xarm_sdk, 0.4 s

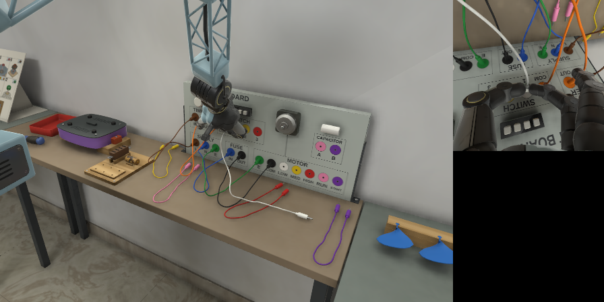R 784 -256 168, 70 8 -71, 15 96 25, 5, tips 0 -17 158, 30 92 177, 0 10 161, -30 92 177. Camera -171 -590 601, 84 29 -45, 34 -94 2
arm.set_servo_cartesian([783.6, -255.9, 167.8, 160.5, 40.9, 157.9])
arm.set_gripper_position(26)
arm.move_thumb(0.0, -17.5, 157.9)
arm.move_index(30.3, 92.4, 177.1)
arm.move_middle(0.0, 10.4, 161.4)
arm.move_ring(-30.3, 92.5, 176.6)

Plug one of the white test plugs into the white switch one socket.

arm.set_servo_cartesian([794.2, -257.8, 168.6, 160.0, 41.2, 158.9])
arm.set_gripper_position(0)
arm.move_thumb(0.0, -7.5, 151.1)
arm.move_index(30.3, 94.3, 176.2)
arm.move_middle(0.0, -3.7, 152.3)
arm.move_ring(-30.3, 94.1, 176.0)
